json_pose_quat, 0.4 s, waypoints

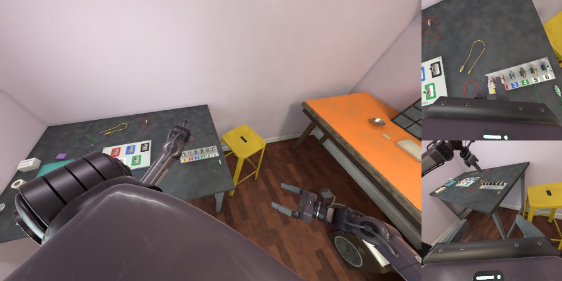R 440 -100 917, 3 92 -39, 97 -13 -22, 110. L 430 428 916, 31 36 -88, 43 -88 -20, 16. Base. Camera 117 41 1536, 52 34 -78, 55 -84 0
{"right": {"position": [0.440, -0.100, 0.917], "rotation": [0.428, -0.666, -0.502, -0.347], "gripper": 0.110}, "left": {"position": [0.430, 0.428, 0.916], "rotation": [0.148, -0.950, -0.198, -0.193], "gripper": 0.016}, "base": [0.000, 0.000, 0.000]}

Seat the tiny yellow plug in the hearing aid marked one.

{"left": {"position": [0.410, 0.512, 0.886], "rotation": [0.056, -0.996, -0.061, -0.020]}}
